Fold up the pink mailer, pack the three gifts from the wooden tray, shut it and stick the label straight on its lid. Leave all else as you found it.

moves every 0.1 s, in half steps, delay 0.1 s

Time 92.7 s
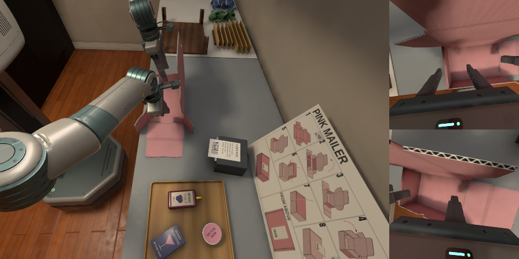C554 R481653377517590540509539408000e429575277 L478640424518598501504500400084e431560500

R534530375521512509500 L513580447500500518504
R554520384523518515500 L505612475
R574510396525522518500 L501620492
R595498417527524519500e493524501 L500598500
R609488443527526519500e517524530 L498570501
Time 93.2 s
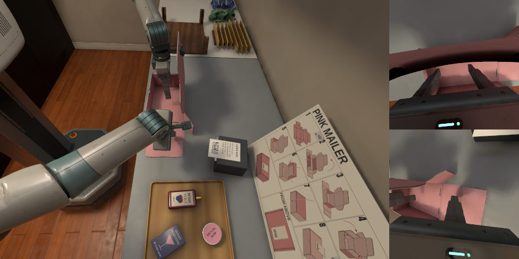C554 R493657354514584552494553415000e420579266 L480659417509600501504500400088e434571489

R618478485524524516500e546522564 L498542501
R618474526523522515500e563522591 L497528503
R609478568519520513500 L497520503
R593486589516518513500 L500516503
R561494576509514508500 L498516504
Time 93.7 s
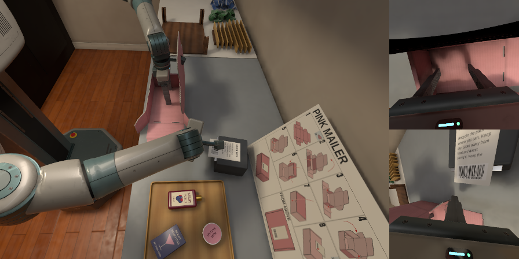C554 R515654358513577563475564427000e430583282 L480664417510599500504500400088e434575489

R533500548
hold
hold
hold
hold
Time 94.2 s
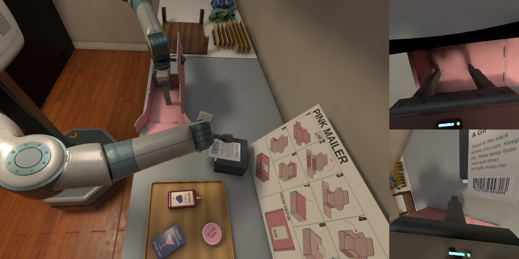C554 R519654364514576564472564429000e433584288 L480664417510600500504500400088e434575489

hold
hold
R501498504
hold
hold
hold
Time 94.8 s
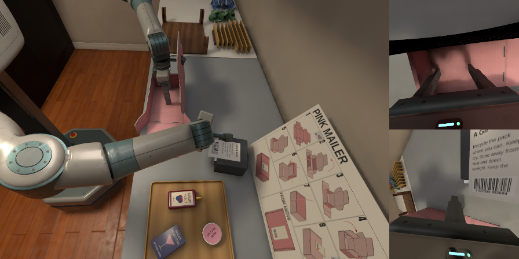C554 R520654364514576564472564429000e434584288 L480664417510600500504500400088e434575489

hold
R481520503500502503500
R466536503500502506500
R450540503501502510500
R445526499499500508500
R433512491499494498500
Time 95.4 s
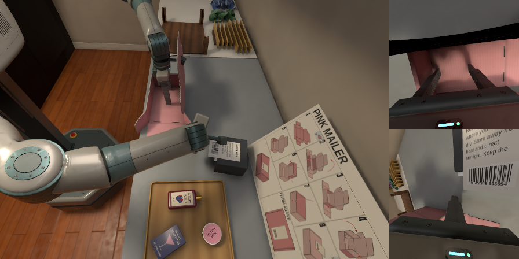C554 R515659365512576563469563429000e432586287 L480664417510600500504500400088e434575489

R421504483497486484500e454496426
R412498485498480473500e445492416
R414494491497478469500
R417494507491478468500
R421496524486478468500
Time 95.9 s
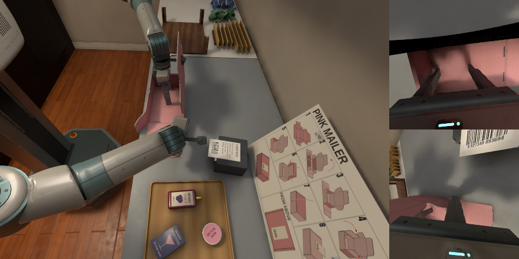C554 R498659362517576563487565425000e422585270 L480664417510600500504500400088e434575489

R428496545481480469500 L498516504
R437498558477480470500
R454500570476482471500
R469504575475482474500
R485506575475486477500
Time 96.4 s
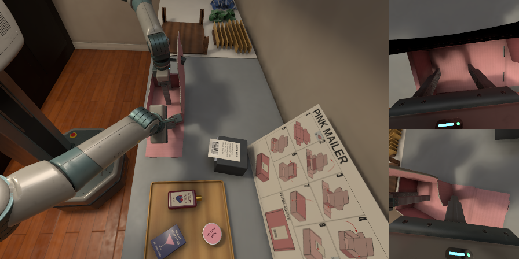C554 R486659372526580554510553416000e422581270 L480664417510600500504500400088e434575489

R495508569476490481500
R508506566484494484500
R520506564491496486500e537510560
R535504560497498490500
R545502554499500490500
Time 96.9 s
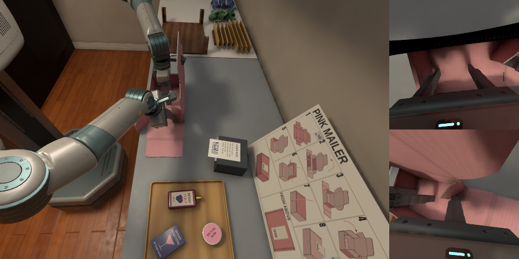C554 R488661385532583546520542411000e430583281 L480664417510600500504500400088e434575488

R536500537
R515498521
R466498500500500506500
R422498479499500514500
R399498451500500521500e471482444
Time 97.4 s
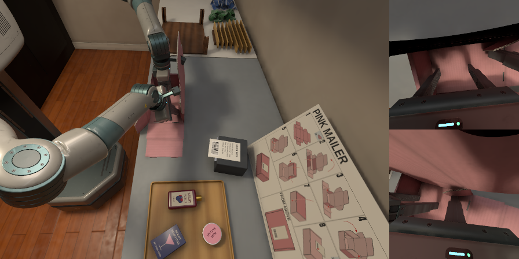C554 R488661389532583546519542411000e431584283 L480664417510600500504500400088e434575488

R401496426499500524500
R422496401499500527500
R444494383498500528500
R459494370498500528500
R460496369498500525500
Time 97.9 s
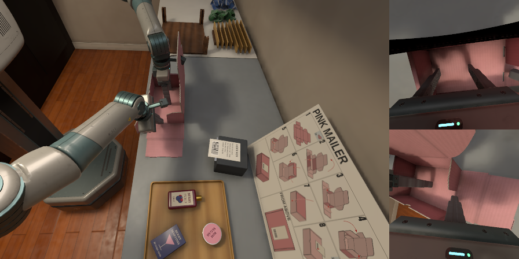C554 R473660370518587545512543411000e422578268 L480664417510600500504500400088e434575489

R444496383498500523500
R420496408499500517500e434478430
R394496448e442482444
R379498489
R377500530
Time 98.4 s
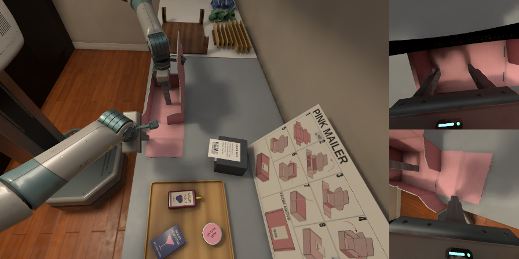C554 R458660353509589544507544410000e409574254 L480664417510600500504500400088e434575489

R390500558
R445502580
R504502588
R548502557501498502500
R564500517504498502500
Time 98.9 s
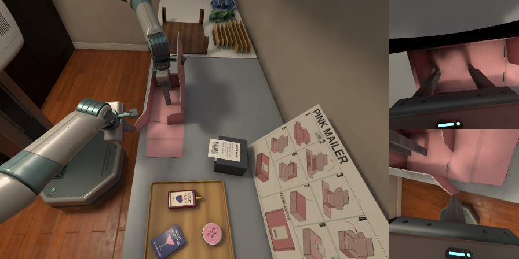C554 R448660366508589544507544410000e414578260 L480664417510600500504500400088e434575488

R569498486e513488510
R574496482
R576496491501500502500
R575496502500500503500
R572496521499500508500
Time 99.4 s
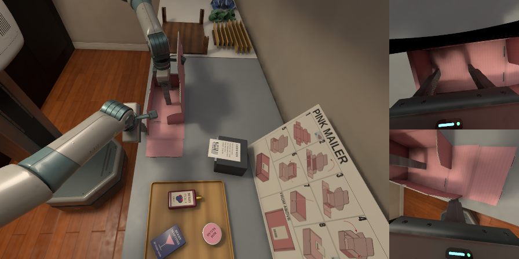C554 R461660364507589546507545411000e416576261 L480664417510599500504500400088e434575489

R568496537499502511500
R556498555500502516500
R545498569499502517500
R528500573499500517500e556504579
R514500572499500517500
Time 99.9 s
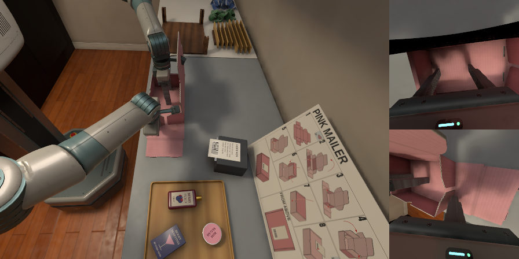C554 R473660374498589545502545411000e428578276 L480664417510600500504500400088e434575489

R495502569500500516500
R480502566499500514500
R462502563501500510500
R453502555
R458502538
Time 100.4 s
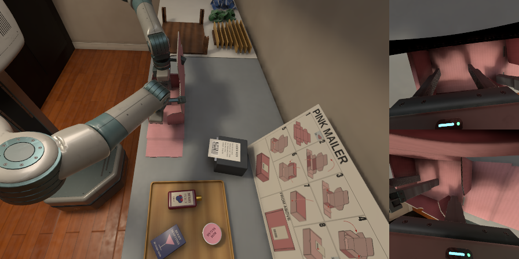C554 R469661387490589545498545411000e434579286 L480664417510600500504500400088e434575489

R474500522
hold
hold
hold
hold
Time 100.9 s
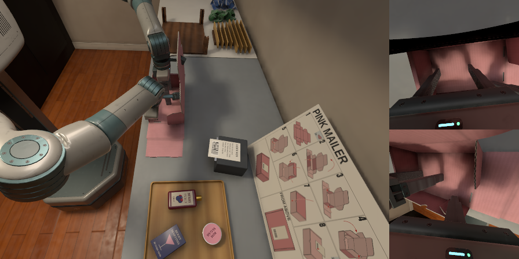C554 R466661389490589545498545411000e434579287 L480664417510600500504500400088e434575489

hold
hold
R499500498
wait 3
R535484504500500484500
R567464509498500470500
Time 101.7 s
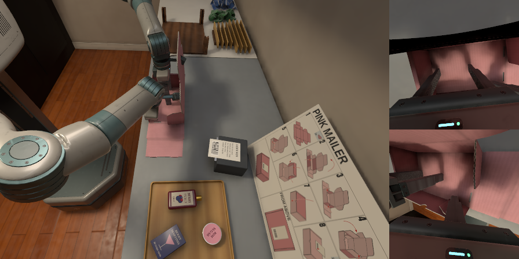C554 R466661389490589545498545411000e434579286 L480664417510600500504500400088e434575489

R574426504492500462500e515442506
R558396491485502466500e516414500
R533384465480502473500
R518394438475502479500
R506428404474502488500
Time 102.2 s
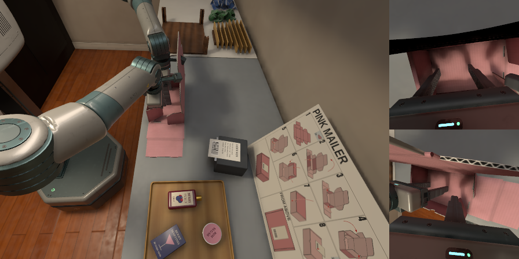C554 R477645387509592538507538408000e436568286 L480664417510600500504500400088e434575488

R500464382478504495500
R499502368477504501500e467478445
R499528365477502506500e468486449
R500554369473502512500 Le499506498
R504570377472502513500
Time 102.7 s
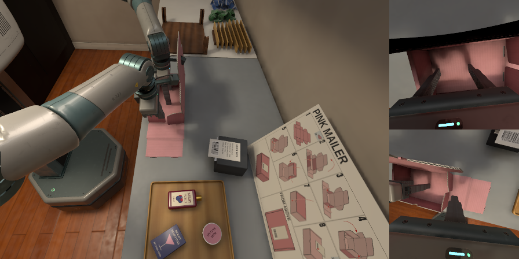C554 R478641363512597523506522403000e431559275 L480664417510599500504500400088e434575489

R506580380470502514500
R506584383469502513500
R506586383469502513500
R504582390472502513500
R504568421479502510500
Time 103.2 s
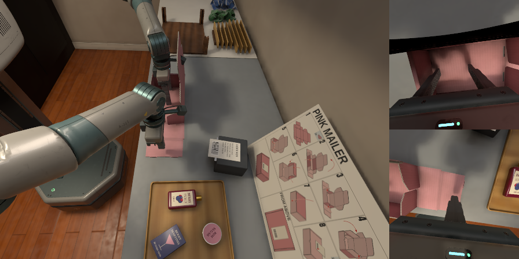C554 R480659337502600502503502400000e428563273 L480664417510600500504500400088e434575488

R501552457
R501530486
hold
hold
hold
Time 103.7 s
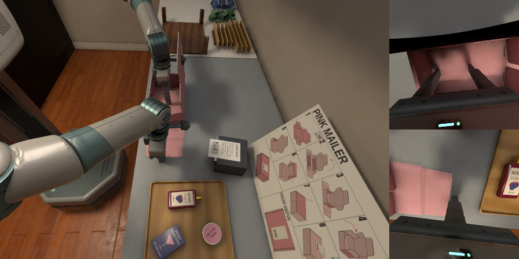C554 R480665331500600496503496400000e429566274 L480664417510599500504500400088e434575488

R498502504
R498500510
R496500517
R496500524
hold
hold
